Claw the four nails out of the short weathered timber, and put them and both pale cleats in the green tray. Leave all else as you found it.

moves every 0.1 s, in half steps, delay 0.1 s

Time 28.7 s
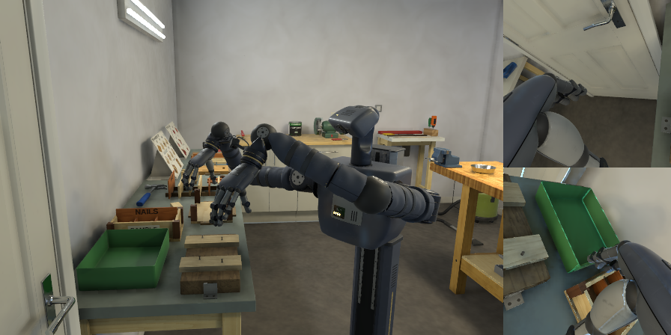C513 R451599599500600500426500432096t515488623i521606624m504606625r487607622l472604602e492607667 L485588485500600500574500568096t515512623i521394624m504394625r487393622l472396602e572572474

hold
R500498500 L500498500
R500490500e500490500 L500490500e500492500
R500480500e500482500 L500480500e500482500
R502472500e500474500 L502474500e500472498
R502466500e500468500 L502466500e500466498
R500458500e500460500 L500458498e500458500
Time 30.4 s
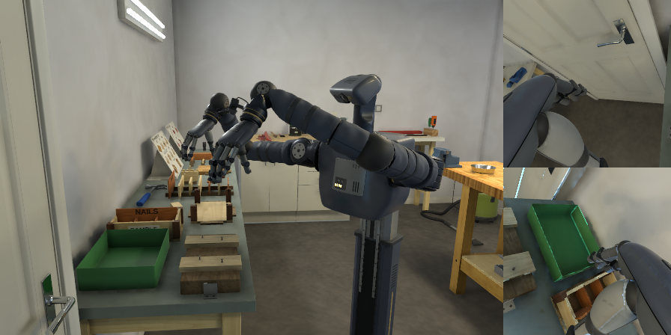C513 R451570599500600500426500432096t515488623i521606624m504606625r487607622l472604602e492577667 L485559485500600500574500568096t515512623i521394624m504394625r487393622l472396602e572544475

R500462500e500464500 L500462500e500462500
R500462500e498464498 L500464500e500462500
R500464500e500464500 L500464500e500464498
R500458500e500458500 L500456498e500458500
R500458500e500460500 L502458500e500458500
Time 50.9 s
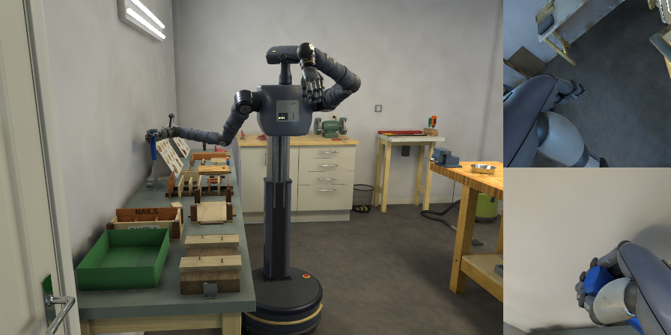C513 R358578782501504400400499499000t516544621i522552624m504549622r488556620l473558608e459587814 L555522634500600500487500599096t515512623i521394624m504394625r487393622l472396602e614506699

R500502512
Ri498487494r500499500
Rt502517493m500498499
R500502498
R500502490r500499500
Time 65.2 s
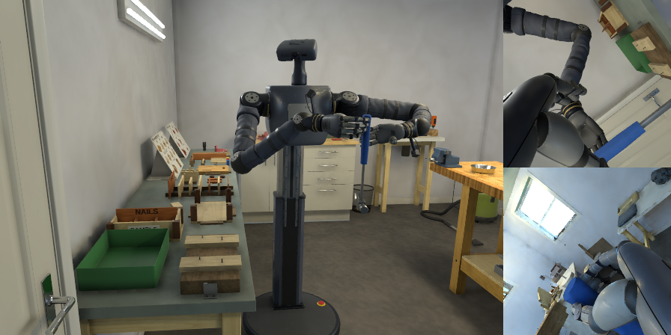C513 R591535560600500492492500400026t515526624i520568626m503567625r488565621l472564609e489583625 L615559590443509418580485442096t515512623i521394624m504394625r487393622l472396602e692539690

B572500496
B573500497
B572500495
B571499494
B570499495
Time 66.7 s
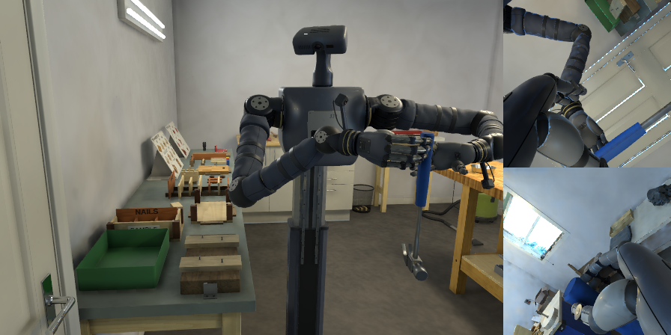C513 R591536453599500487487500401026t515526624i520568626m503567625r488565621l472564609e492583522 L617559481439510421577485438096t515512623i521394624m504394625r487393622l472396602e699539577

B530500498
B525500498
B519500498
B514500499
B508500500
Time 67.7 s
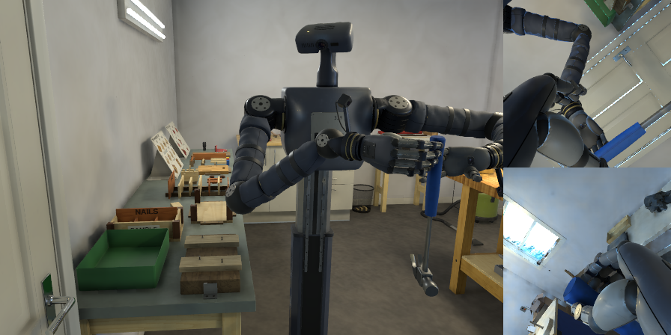C513 R587535437599500484484499401026t515526624i520568626m503567625r488565621l472564609e491583506 L614559465436509423575485436096t515512623i521394624m504394625r487393622l472396602e699539556

R494498499 L494500497 B500500463
R494498499 B500500456
B500500450
B500500444
B500500439
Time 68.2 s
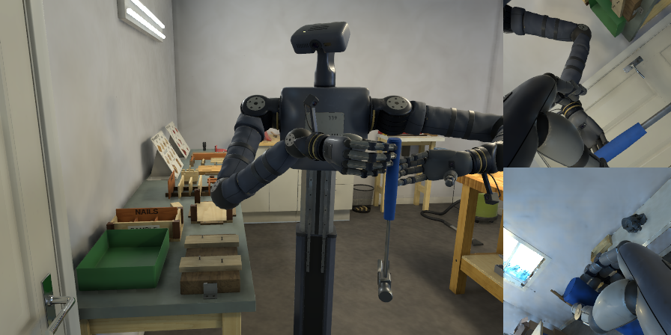C513 R562535435595500468468500405026t514527624i520568626m503567625r488565621l472564609e480584517 L593559458425509435564485424096t515512623i521394624m504394625r487393622l472396602e692539535

R497496504 B500500434
L498498502 B500500429
B500500425
B500500422
B500500420
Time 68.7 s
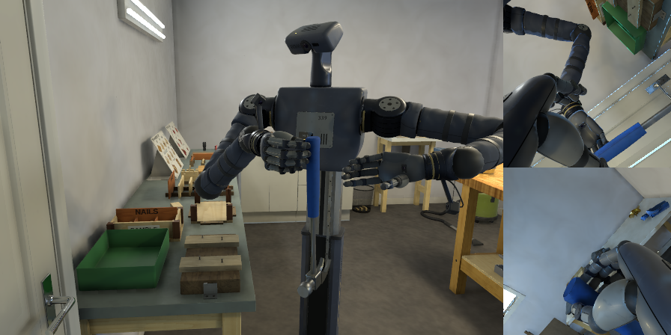C513 R522535440583500444444500417026t515526624i520568626m503567625r488565621l472564609e464583541 L557559454410509457541485410096t515512623i521394624m504394625r487393622l472396602e675539503

Rt506530489i500481493 B500500419
B500500418
R501496504 B499500418
B499500420
B500500422
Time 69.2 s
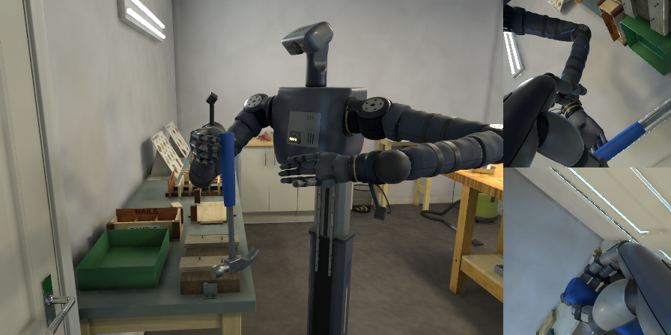C513 R478535460562500421421500438026t515526624i520568625m504567625r488565621l472564609e455583573 L517559462401509487511485402096t515512623i521394624m504394625r487393622l472396602e644539472

Rt506530489r500499500 B500500424
B500500427
L502500502 B500500431
B500500436
B500500441
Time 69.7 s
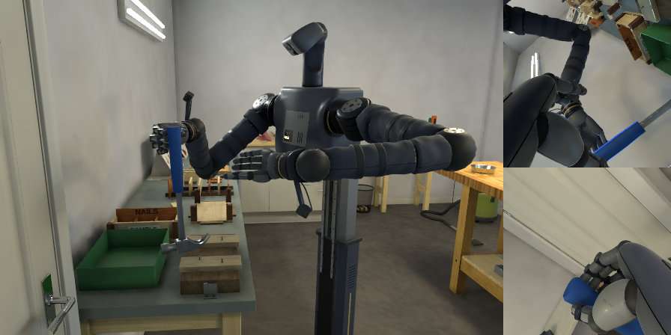C513 R446535488537500407407500463026t515526624i520568625m504567625r488565621l472564609e456583604 L484559479402509515484485402096t515512623i521394624m504394625r487393622l472396602e608539453

R504496501 B500500447
B500500454
B500500461
R504496499 L504498499 B500500468
B500500475
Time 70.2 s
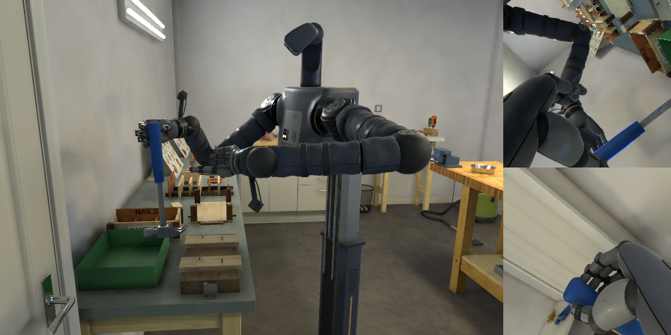C513 R430535510520500402402500480026t515526624i520568625m504567625r488565621l472564609e461583624 L465559495406509533466485407096t515512623i521394624m504394625r487393622l472396602e581539447

B500500483
R504496499 L504500499 B500500492
hold
hold
hold
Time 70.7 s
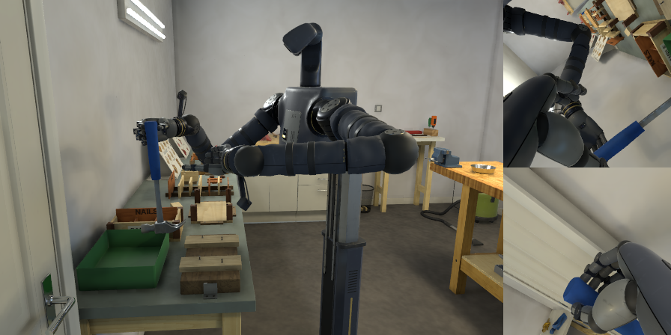C513 R427535516516500401401500484026t515526624i520568625m504566625r488565621l472564609e463583629 L462559499407509537462485409096t515512623i521394624m504394625r487393622l472396602e574539446

hold
hold
hold
L465502514498498498500
L427504526497498495500
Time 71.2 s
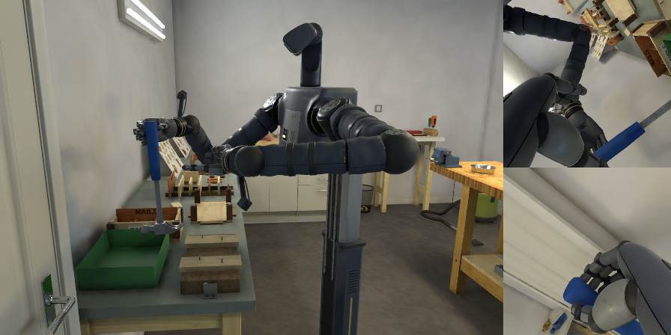C513 R428535515516500401401500484026t515526624i520568625m504567625r488565621l472564609e463584629 L461559499407510536463485408096t515512623i521394624m504394625r487393622l472396602e574539446

L411506532497498493500
L411508532497498493500
L413508532499498496500
L418506531498498498500
L424508530
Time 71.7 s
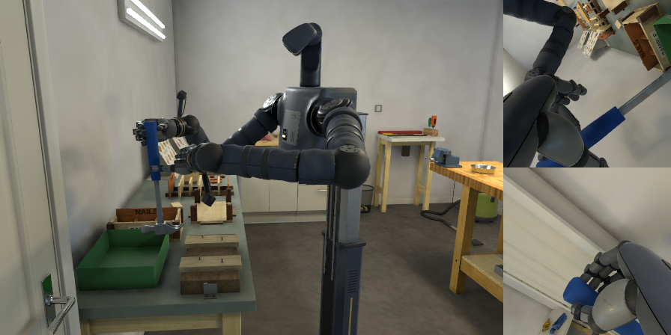C513 R427535515516500401401500484026t515526624i520568625m504566625r488565621l472564609e463584629 L437562507407515535463485408096t515512623i521394624m504394625r487393622l472396602e550548448

L430510529
L437510526
L446508521
L459506517
L469504513
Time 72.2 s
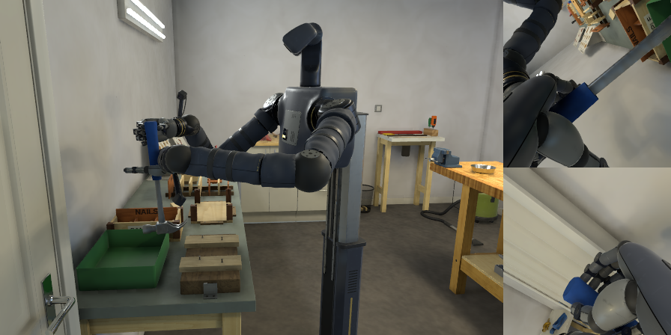C513 R427535515516500401401500484026t516526624i520568625m504566625r488565621l472564609e463584629 L419564514407515535463485408096t515512623i521394624m504394625r487393622l472396602e530552455

R504496501 L485502508
hold
hold
hold
hold
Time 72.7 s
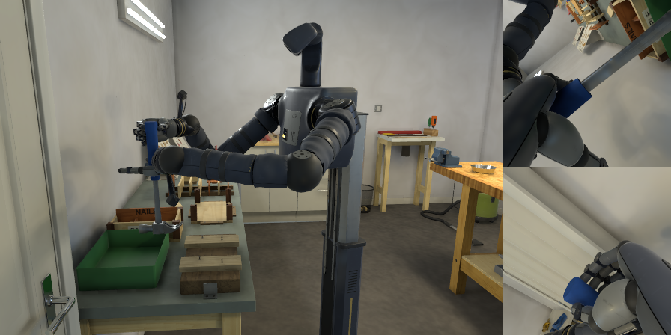C513 R428535515516500401401499484026t515526624i520568625m504567625r488566621l472564609e463584629 L415565515407515534463485408096t515512623i521394624m504394625r487393622l472396602e526552457

Li499500500m500507500r500502500
Li497500500m500533494r500520501l501508504
Li495500500m501555473r501552487l503537506
Lm502549457r502561457l507561486
Li497500500m502526462r502540448l506552460
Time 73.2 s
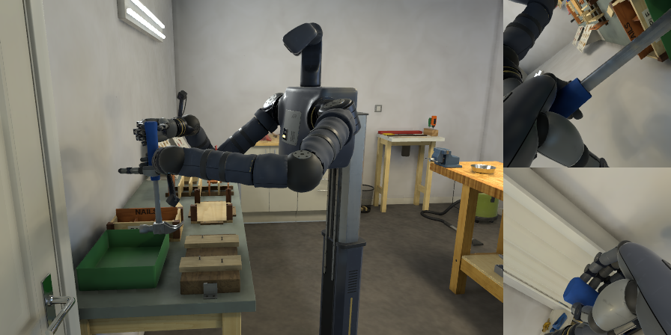C513 R428535515516500401401499484026t515526624i520568625m504567625r488566621l472564609e463584629 L415565515407515534464485408079t515512623i517395624m505442608r488435615l474423609e526552457

Lr502512463l504524453
Lm500503492r501501488l500502470
Lm500500494r500500495l500497485
R502498502t503523493i500485496m501492498 Lr500500495l500496486
Rt501508498i500495499m500497499r500499500 Lm500500498r500499494
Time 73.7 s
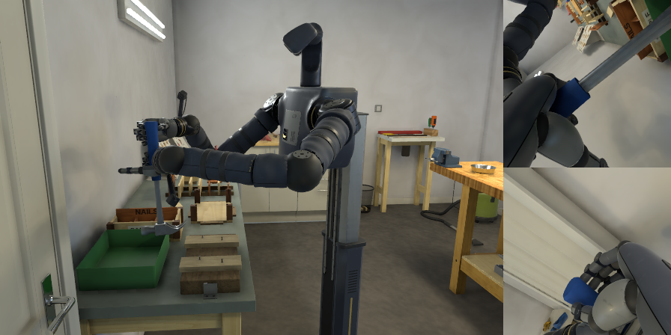C513 R428535515516500401401500484026t515527624i520568625m504567625r488565621l472564609e463584629 L415565515407515534463485408072t515512623i515395624m506457576r490462572l479463568e526552457

Rt500499500i500501500m500501500r500501500l500501500 Lm500500497r500499493l500495486
Rt501498500i500502500m500502500r500503500l500503500
Rt501497500i500503500m500503500r500505500l500504500 Lr500498493l500495487
Rt501496500i500505500m500505500r500505500l500505500 Lm500498498r500497493l500495487
Rt500488500i500511500m500511500r500511500l500513500 Lr499496493
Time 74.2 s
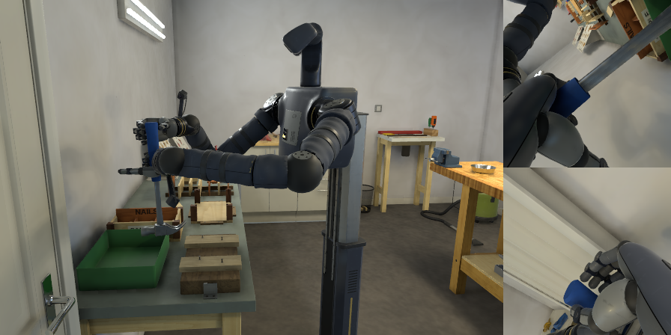C513 R428535515516500401401499484032t515523624i520571625m504570626r488569621l472568609e463584629 L415565515407515534464485408071t515512623i515395624m506458575r491463570l479465566e526553457

Rt500491500i500507500m500509500r500510500 Lm500498498
Rl500509500 Lm500498497r499495492
Rt500499500r500503500l500504500
R501500506t500498500i500502500m500503500r500503500l500504500 Lm500497497r499494492
R498502534502500502500t500490500i500511500m500511500r500511500l500511499
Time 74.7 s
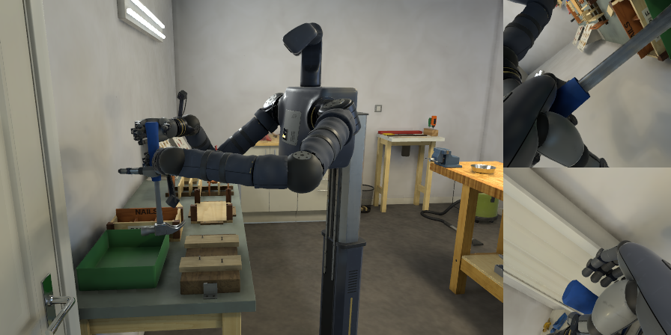C513 R428535515516500401401500484050t515514624i520579626m504580626r488580621l472582609e464584629 L415565515407514534464485408071t515512623i515395624m506457575r490463570l479465566e526553457

R495506566503500505500t500482500i500519500m500518500r500519500l500517496 L506496503
R498516585509500510500i500515500 L519496507497500504500r499494492
R504530586514498515500t500491500 L537498510494498511500m500498496
R515540565519498521500e503482592 L555500511493498517500
R524548539524498524500e504484570 L567500511494498521500e563508478
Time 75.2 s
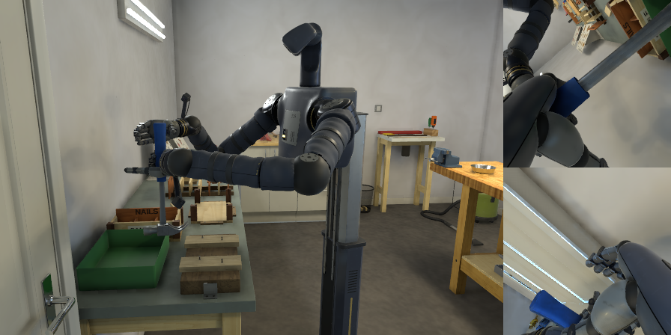C513 R427541534515510402402492484087t515495624i521598626m504598626r488599621l473598606e464583647 L420565517406509533466480408072t515512623i515395624m506457575r490463570l479465566e530554455

R527550521526498525500e508490546 L577502511493498527500
R527552511524498526500e508494534 L583502512491498531500
R527550509524500526500 L588504517488498533500m500497496
R527552511524500524500 L588504519490498533500r500494492l501494488
R526552513524498526500 L588504519490500533500
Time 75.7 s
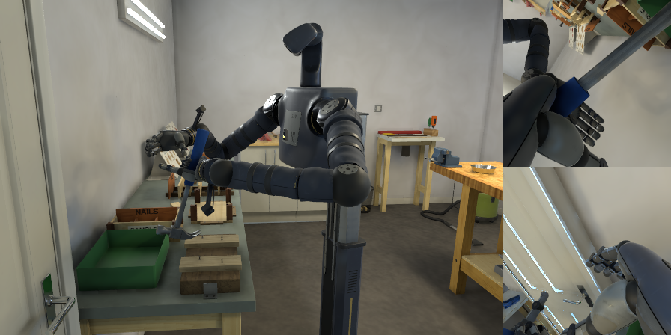C513 R434556539510536407406473479087t515495625i521598626m504598626r488599621l473598606e466581660 L443565520406484531476465410072t515512623i515395624m506456575r490463570l479465566e551559451

R527550511524498526500 L588510519490498533500
R527548509524500524500 L582522516490498533500r499494492
R527548509523500522500 L575532515491498531500e577534525
R525550508522500524500 L559544512492498525500
R525552508524498524500 L541558509493500519500m500498495
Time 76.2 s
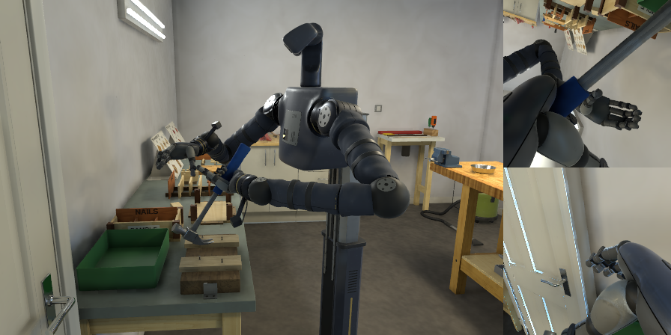C513 R440571542500557418415457470087t515495625i521598626m504598626r488599621l473598606e469582664 L465571524413461531490453412072t515512623i515395624m506456575r491462570l480465566e575567455

R525552508526498525500e507502507 L521558506496500511500
R527552509524500526500e509506506 L508548503497500506500
R527554509524500526500 L502528502497500504500r498494492
R527554509524498524500
R529552507524498524500
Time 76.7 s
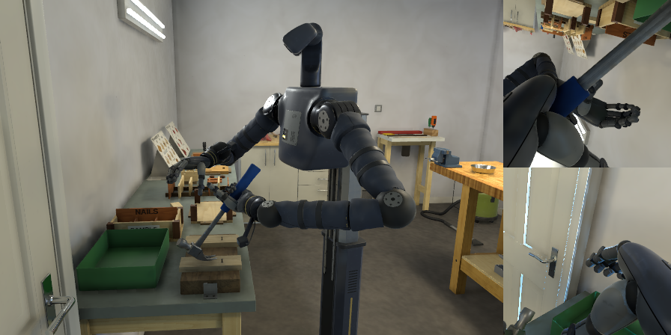C513 R447587545484573433427446458087t515495625i521598626m504598626r488599621l473598606e473584666 L470584525416456532493451413072t515512623i515395624m506456575r490462570l480465566e583576462

R531554507524500524500
R529552507524500526500
R527554509524498526500
R527556507524498524500e515516494 Ll500494488
R530558503524500524500e516518489 L500498502
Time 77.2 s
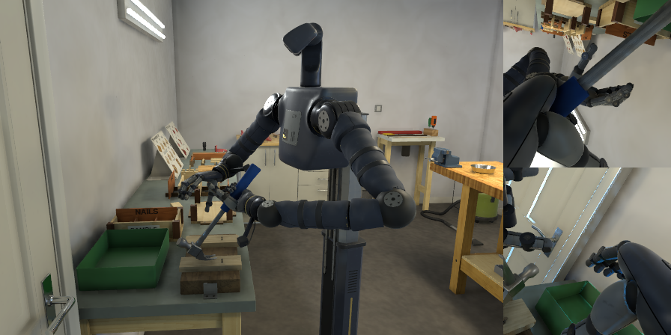C513 R454602547466580451442441444087t515495625i521598626m504598626r488599621l473598606e478590665 L470583525416456532493451413072t515512623i515395624m506456575r490462570l480465566e582576462

R529566495524500524500e522526477
R527576482524500524500e526534466 Lm500498495
R524576466519500519500e524536453 Lr499495491
R520568455512500512500e522532445 Ll500494489
R514556452507500507500e517526448
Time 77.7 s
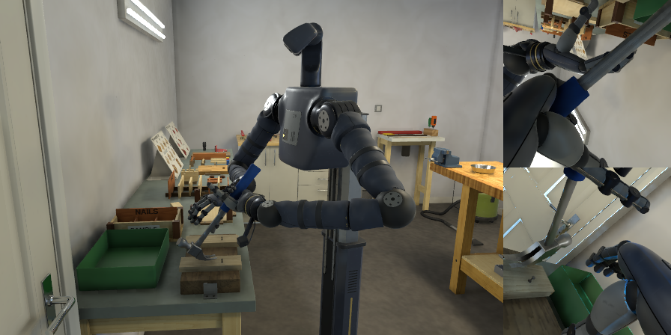C513 R460621543449580468454443432087t515495625i521598626m504598626r488599621l473598606e484597657 L470584525416456532493451413072t515512623i515395624m506456574r490463570l479465566e582576462

R507544457 Lr500494492
R505524472
hold
R502500502
hold
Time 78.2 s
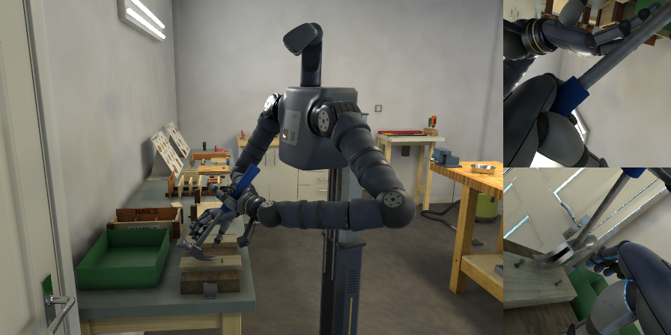C513 R461629535447579469455443431087t515495625i521598626m504598626r488599621l473598606e487602648 L470584525416456532493451413072t515512623i515395624m506456575r491462570l480465566e582576462

Lr499495491
hold
hold
R500500500
Lr498495491
R500498500
